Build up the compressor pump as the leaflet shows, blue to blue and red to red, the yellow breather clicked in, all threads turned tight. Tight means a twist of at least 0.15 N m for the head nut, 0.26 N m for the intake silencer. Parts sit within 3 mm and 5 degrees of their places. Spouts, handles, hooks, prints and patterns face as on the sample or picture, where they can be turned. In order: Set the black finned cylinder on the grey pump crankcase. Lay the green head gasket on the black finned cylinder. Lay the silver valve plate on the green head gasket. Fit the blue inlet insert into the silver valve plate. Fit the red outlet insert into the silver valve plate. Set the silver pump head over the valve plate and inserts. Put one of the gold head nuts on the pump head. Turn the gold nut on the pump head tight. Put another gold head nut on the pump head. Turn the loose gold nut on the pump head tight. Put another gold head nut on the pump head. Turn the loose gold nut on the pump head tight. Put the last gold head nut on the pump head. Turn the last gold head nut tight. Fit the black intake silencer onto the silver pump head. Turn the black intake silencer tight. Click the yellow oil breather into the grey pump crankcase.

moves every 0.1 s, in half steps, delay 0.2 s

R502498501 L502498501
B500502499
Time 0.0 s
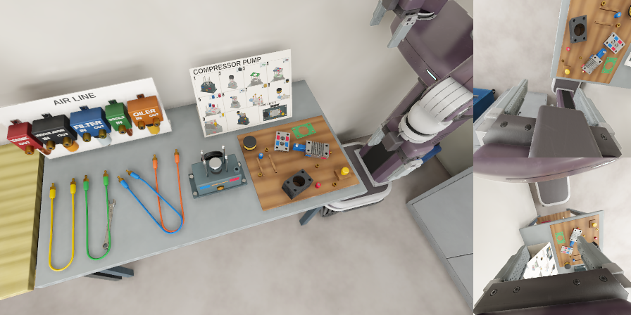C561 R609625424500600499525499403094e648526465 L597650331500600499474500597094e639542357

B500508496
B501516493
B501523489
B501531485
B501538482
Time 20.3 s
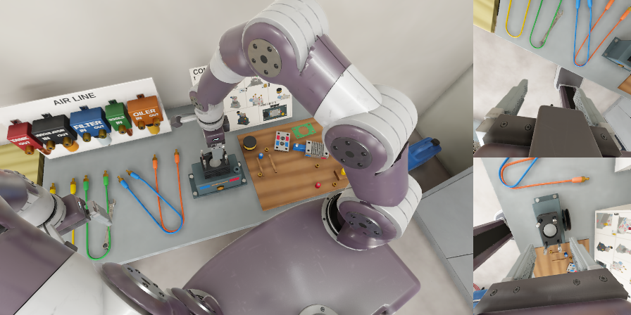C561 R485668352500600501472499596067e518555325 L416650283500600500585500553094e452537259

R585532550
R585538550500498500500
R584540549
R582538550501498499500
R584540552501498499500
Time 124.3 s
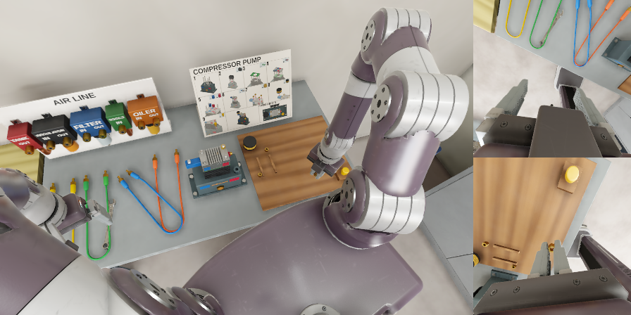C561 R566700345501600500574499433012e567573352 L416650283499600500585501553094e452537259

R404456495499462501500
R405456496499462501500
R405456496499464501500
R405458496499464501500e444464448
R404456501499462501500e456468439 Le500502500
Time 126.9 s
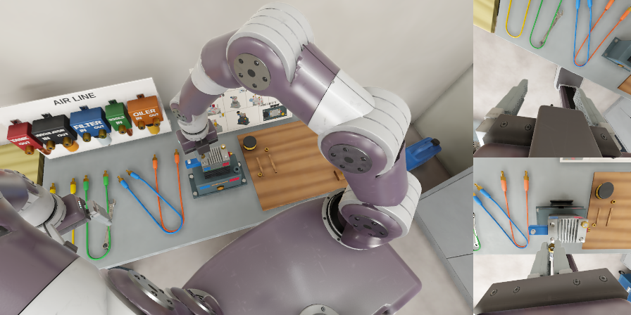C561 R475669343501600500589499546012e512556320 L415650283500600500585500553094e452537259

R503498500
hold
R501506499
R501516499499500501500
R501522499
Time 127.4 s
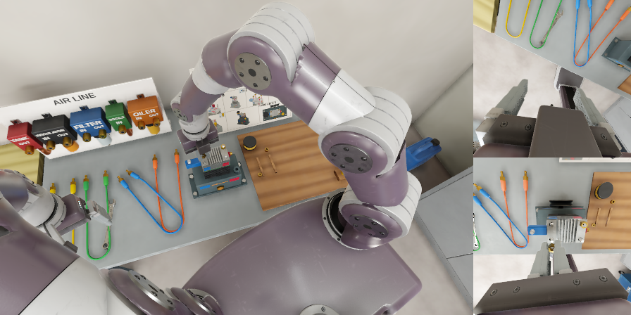C561 R476669343500600500589499545012e512556320 L416650283500600500585500553094e452537259

R501522499
R503518497
R504512499
R503508500
R503508500
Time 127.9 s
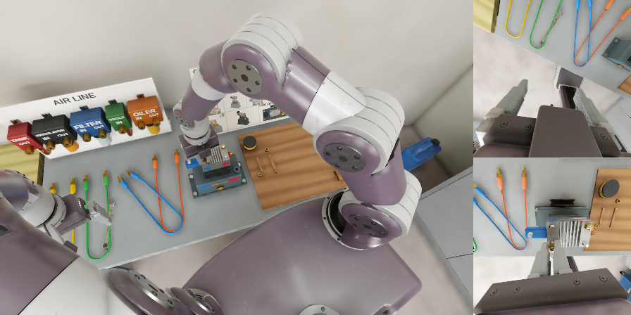C561 R476674343500600500589500545012e510560322 L415650283500600500585500553094e452537259

R501506499500522500500
R501502499500560500500
R500498500501590501500
R500498500501604501500
R500498500501610501500
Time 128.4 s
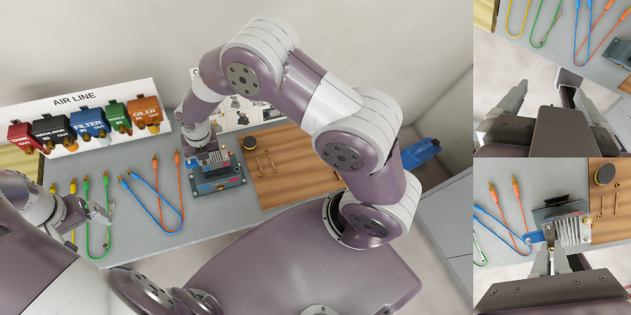C561 R476676343500600500598500517012e509561322 L416650283500600500585500553094e452537259

R500498500501612501500
R500498500501610501500
R500498500503612500500
R500498500503612500500
R500498500501610501500
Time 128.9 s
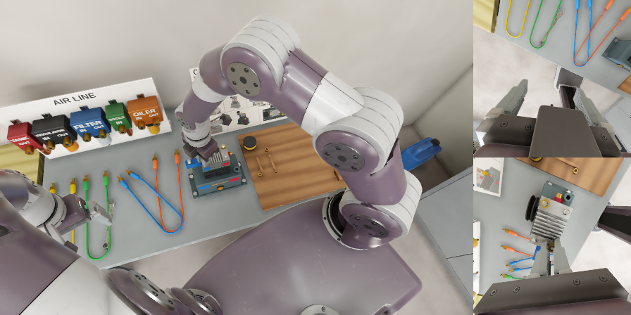C561 R476676343500600500566500425012e509561322 L416650283500600500585500553094e452537259

R500498500501610501500
R500498500501612501500
R500498500503612500500
R500498500503612500500
R500498500501612501500
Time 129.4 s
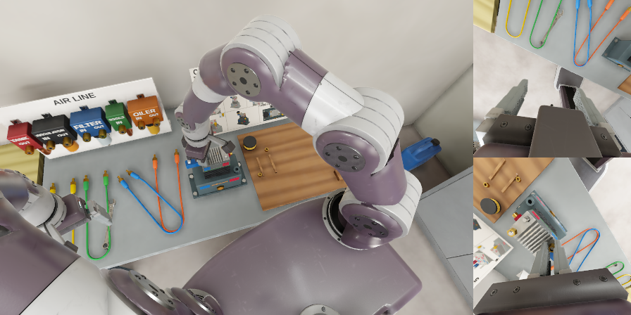C561 R476676343500600500468500405012e509561322 L416650283500600500585500553094e452537259

R500498500501610501500
R500498500503610500500
R500498500503612500500
R500498500503610500500
R500498500503610500500
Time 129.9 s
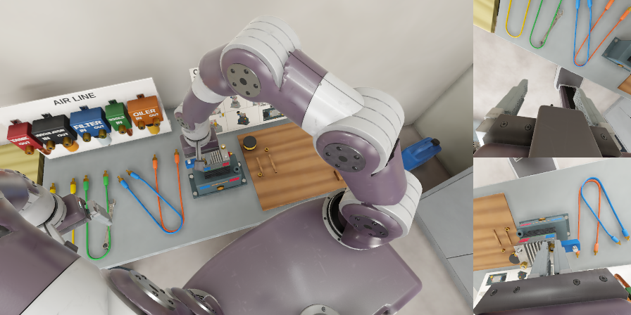C561 R476676343500600500402500480012e509561322 L416650283500600500585500553094e452537259

R500498500503610500500
R500498500503610500500
R500498500501612501500
R500498500501612501500
R500498500503608500500
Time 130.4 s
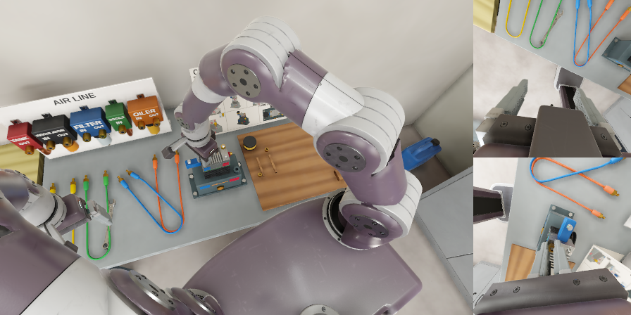C561 R476676343500600499434501575012e509562322 L416650283500600500585500553094e452537259

R500498500503600500500
R500498500503576500500
R500498500501536501500
hold
hold
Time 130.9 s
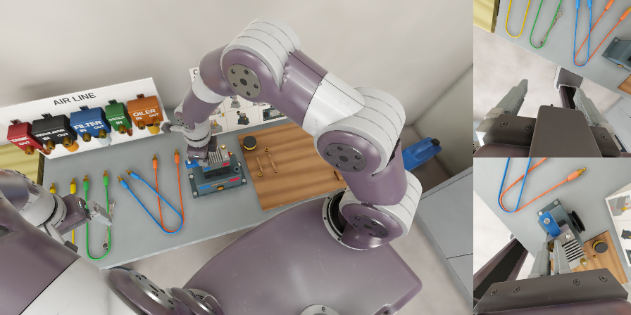C561 R476676343500600499513501599012e510562322 L416650283500600500585500553094e452537259

R500498500501500501510
R500498500501500501508
R501498499500494500500
R504498499500464500500
R504498499500432500500
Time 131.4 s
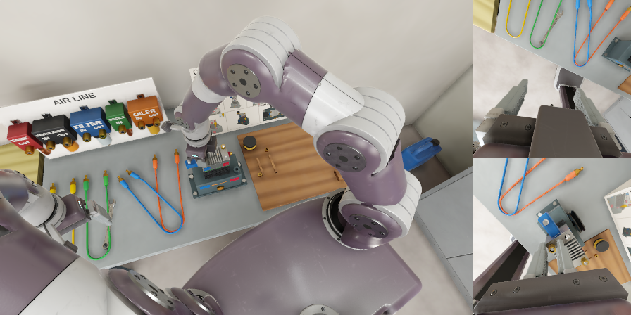C561 R475676343500600500514500599020e510562322 L415650283500600500585500553094e452537259

R504498499500408500500
R503498500500394500500
R503500500500390500500
R503500500500390500500
R503498500499388499500
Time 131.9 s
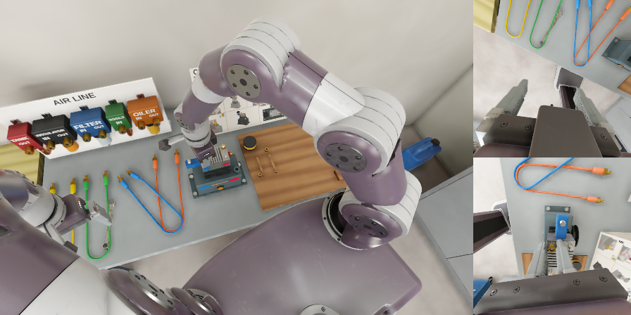C561 R475676343500600500442500581020e510562322 L416650283500600500585500553094e452537259

R503498500499388499500
R501498499499390501500
R501498499499390501500
R503498500500390500500
R503498500500388500500
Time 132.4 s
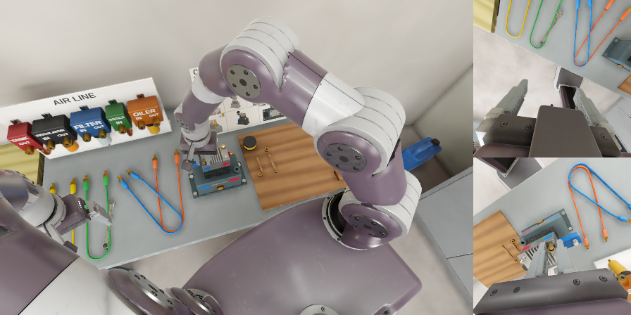C561 R475676343500600500400500491020e510562322 L415650283500600500585500553094e452537259

R504498499499388499500
R504500499499390499500
R503500500500390500500
R503498500500388500500
R501498499500388500500
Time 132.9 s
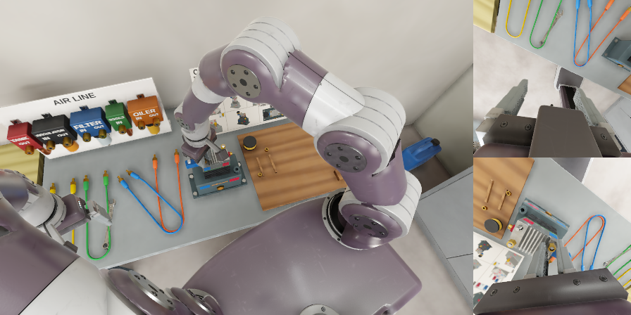C561 R476677343500600500458500409020e510562322 L416650283500600500585500553094e452537259

R501498499500390500500
R503498500500390500500
R503498500500390500500
R503498500500390500500
R503498497500388500500
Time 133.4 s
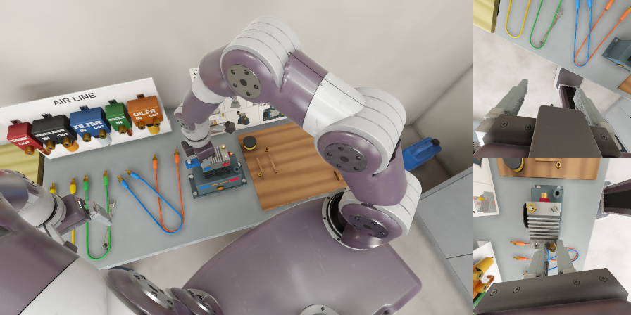C561 R475676343500600500558500418020e510562322 L416650283500600500585500553094e452537259

R503498497499390499500
R503500500499392499500
R503500500499400501500
R503498500499416501500
R503498500500450500500
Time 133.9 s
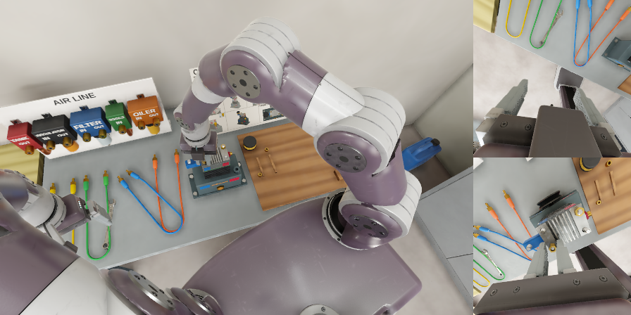C561 R475677343500600500600500507020e510562322 L416650283500600500585500553094e452537259

hold
hold
R503498497500500500480
hold
R503498500
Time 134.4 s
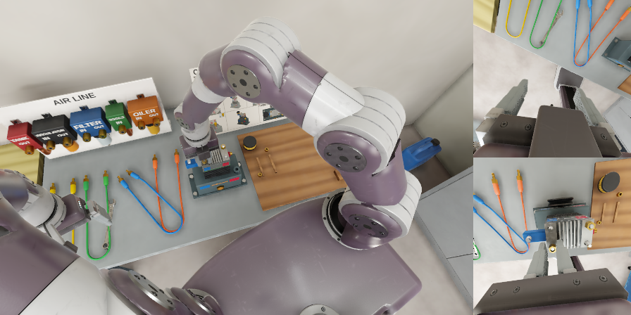C561 R475677343500600500593500537020e510562322 L416650283500600500585500553094e452537259

hold
R501498499501506501500
R501498499501536501500
R501498499500570500500
R501498499501592501500
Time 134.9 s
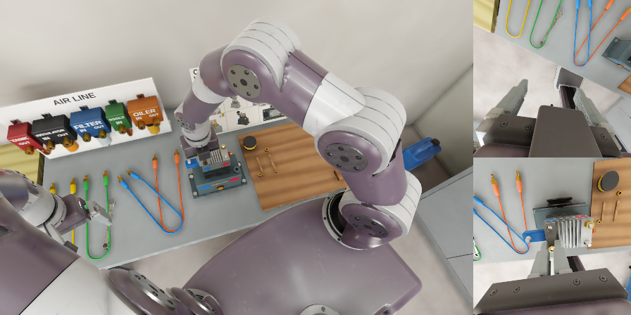C561 R476677343500600500595500533012e510562322 L416650283500600500585500553094e452537259

R501498499501604501500
R500498500501610501500
R500498500501612501500
R500498500501612501500
R500498500501610501500
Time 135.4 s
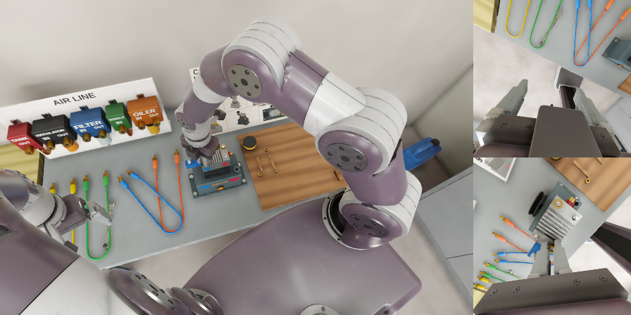C561 R476677343500600500583500444012e510562322 L416650283500600500585500553094e452537259

R500498500501610501500e494496503 Le499500499
R500498500503612500500
R500498500503610500500
R500498500501610501500
R500498500501610501500
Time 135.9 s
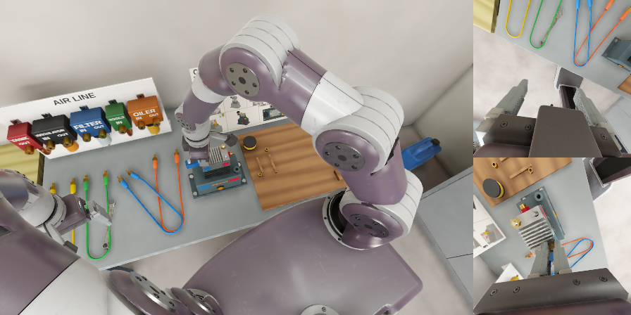C561 R476677343500600500493500400012e509561322 L416650283500600500585500553094e452537259

R500498500501610501500
R500498500503612500500
R500498500503612500500
R500498500503610500500
R500498500503610500500
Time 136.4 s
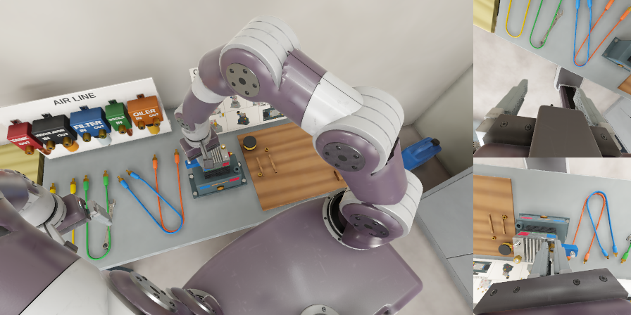C561 R476677343500600500410500455012e509562322 L416650283500600500585500553094e452537259

R501498501503610500500
R501498501503612500500
R501498501503612500500
R501498501503612500500
R501498501503610500500
